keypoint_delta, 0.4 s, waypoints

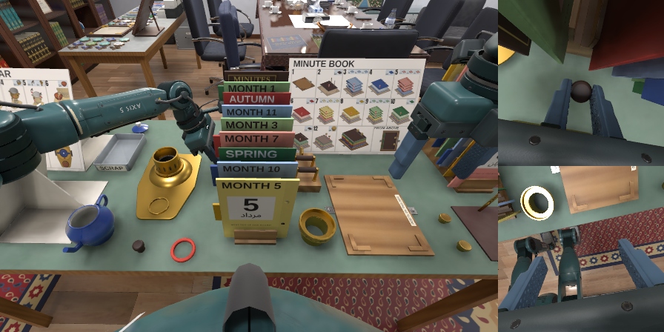R 262 233 228, 0 100 0, 100 0 0, 85. L -85 434 467, 39 92 1, -1 1 -100, 23. Base. Head 0 45. Camera 521, 0 70 71, 100 0 0

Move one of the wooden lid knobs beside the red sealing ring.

R500500500 L412516444500500523500501477 B500500500
